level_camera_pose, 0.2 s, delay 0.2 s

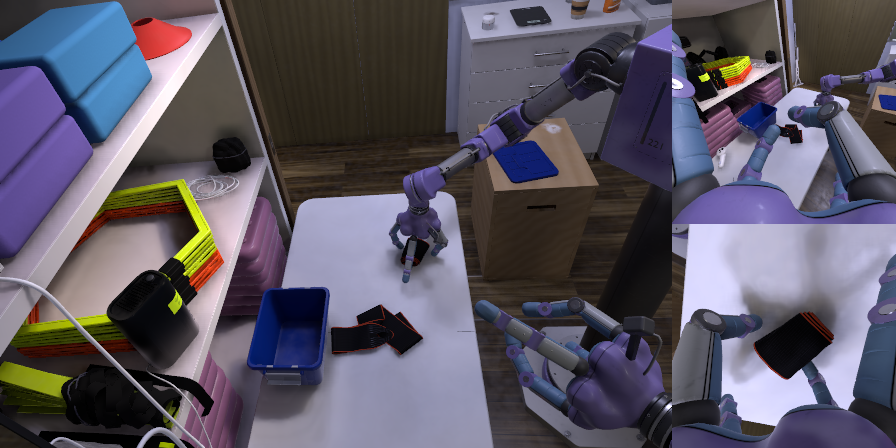R 102 1114 994, -5 100 2, -93 -5 36, 89, tips 0 -54 179, 146 0 158, 0 55 179, -144 0 159. L 192 606 368, -53 19 82, 60 -60 53, 24, tips 0 22 179, 146 0 157, 0 -22 179, -146 0 157. Camera 1140, -10 69 71, 99 15 0
R526779498495600502407495536089t500500500i500500500m500500500r500500500 L548651342447519582560440553024t500500500i500500500m500500500r500500500

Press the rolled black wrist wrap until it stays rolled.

R525780499494600503407493536083t500502500i500500499m500498500r498500498 Li501500500
